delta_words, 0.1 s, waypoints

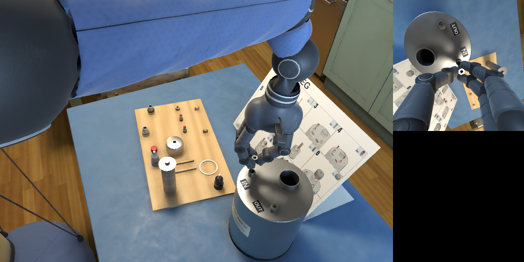R 140 573 451, -10 99 -1, -99 -10 11, 0, tips 0 -9 177, 15 12 178, -15 7 177. Base. Camera 845, 0 73 68, 100 0 0

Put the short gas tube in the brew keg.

R down 8 near 2 open 1t500502499i500496498m500501500 B500500500
